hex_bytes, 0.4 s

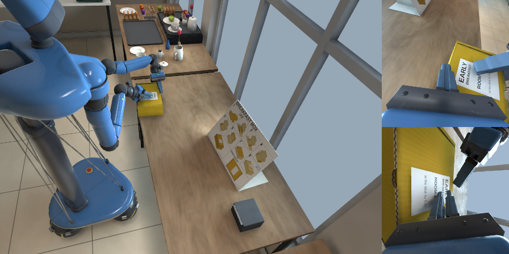R -166 1088 1273, 70 52 49, 43 -85 30, 9. L -98 1090 1328, 31 59 -74, -92 0 -39, 0. Base. Camera 1971, 7 73 68, 100 -9 0

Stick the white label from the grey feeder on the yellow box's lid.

8377BC7A9800800800DB9800800800800800800FF47FD803802
